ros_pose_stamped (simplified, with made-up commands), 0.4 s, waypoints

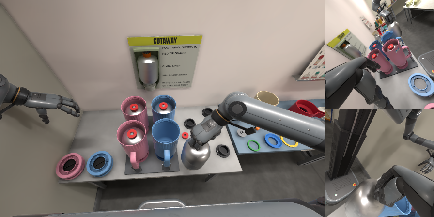R 343 -164 333, 0 3 -100, -40 92 3, 6, tips 17 34 123, 24 58 125, 6 57 124, -14 43 57. L 479 407 379, 1 0 -100, -32 95 0, 96, tips 17 13 122, 29 -106 123, 6 -107 125, -18 -107 121. Base. Camera 124 -4 869, 61 -3 -79, -5 -100 0
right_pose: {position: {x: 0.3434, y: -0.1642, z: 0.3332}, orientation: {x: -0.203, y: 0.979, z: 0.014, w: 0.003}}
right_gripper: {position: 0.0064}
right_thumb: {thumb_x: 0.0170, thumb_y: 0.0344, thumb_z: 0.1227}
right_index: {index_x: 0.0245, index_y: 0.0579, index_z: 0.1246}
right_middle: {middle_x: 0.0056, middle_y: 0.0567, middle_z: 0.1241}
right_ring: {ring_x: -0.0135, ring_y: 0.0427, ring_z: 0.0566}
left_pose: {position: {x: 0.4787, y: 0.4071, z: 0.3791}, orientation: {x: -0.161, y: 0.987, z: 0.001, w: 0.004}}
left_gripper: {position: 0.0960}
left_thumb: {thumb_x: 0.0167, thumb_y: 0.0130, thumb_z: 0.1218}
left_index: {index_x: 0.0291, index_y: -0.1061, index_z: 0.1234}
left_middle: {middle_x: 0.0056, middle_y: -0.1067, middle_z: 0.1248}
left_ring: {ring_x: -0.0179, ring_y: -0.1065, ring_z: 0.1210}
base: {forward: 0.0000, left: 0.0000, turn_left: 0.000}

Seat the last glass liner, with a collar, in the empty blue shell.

right_pose: {position: {x: 0.3455, y: -0.1624, z: 0.4831}, orientation: {x: -0.317, y: 0.948, z: 0.018, w: -0.006}}
right_gripper: {position: 0.0000}
right_thumb: {thumb_x: 0.0200, thumb_y: 0.0588, thumb_z: 0.1129}
right_index: {index_x: 0.0235, index_y: 0.0433, index_z: 0.1189}
right_middle: {middle_x: 0.0056, middle_y: 0.0441, middle_z: 0.1173}
right_ring: {ring_x: -0.0134, ring_y: 0.0427, ring_z: 0.0566}
left_pose: {position: {x: 0.4790, y: 0.4070, z: 0.3783}, orientation: {x: -0.161, y: 0.987, z: 0.001, w: 0.003}}
left_thumb: {thumb_x: 0.0165, thumb_y: 0.0133, thumb_z: 0.1222}
left_index: {index_x: 0.0288, index_y: -0.1061, index_z: 0.1235}
left_middle: {middle_x: 0.0056, middle_y: -0.1069, middle_z: 0.1248}
left_ring: {ring_x: -0.0178, ring_y: -0.1067, ring_z: 0.1209}
